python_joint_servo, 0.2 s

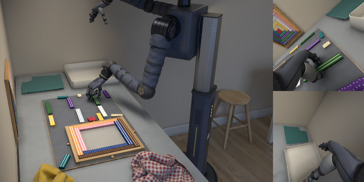R joints 95 12 -71 80 -123 95 -119, 622 4 430, 0 0 -100, 100 0 0, 96, tips 15 -12 123, 21 106 124, 4 106 125, -13 107 122, -28 104 102. L joints 5 13 -18 103 -20 -89 65, 487 262 25, 0 0 -100, -66 -75 0, 27, tips 15 -26 125, 23 -68 126, 6 -68 125, -10 -40 66, -21 -39 60. Torso joints 782. Base. Camera -517 1609 804, 43 -81 -40, -88 -47 1
right.servo_j([1.651, 0.207, -1.233, 1.395, -2.152, 1.653, -2.074])
right.gripper.move(0.096)
right.move_thumb(0.015, -0.012, 0.123)
right.move_index(0.021, 0.106, 0.124)
right.move_middle(0.004, 0.106, 0.125)
right.move_ring(-0.013, 0.107, 0.122)
right.move_little(-0.028, 0.104, 0.102)
left.servo_j([0.094, 0.232, -0.306, 1.806, -0.341, -1.559, 1.134])
left.gripper.move(0.027)
left.move_thumb(0.015, -0.026, 0.125)
left.move_index(0.023, -0.068, 0.126)
left.move_middle(0.006, -0.068, 0.125)
left.move_ring(-0.010, -0.040, 0.066)
left.move_little(-0.021, -0.039, 0.060)
torso.move(0.782)
base.move(0.000, 0.000, 0.000)

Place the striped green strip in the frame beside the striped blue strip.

left.servo_j([0.092, 0.230, -0.307, 1.801, -0.344, -1.553, 1.138])
base.move(0.000, 0.000, -0.001)
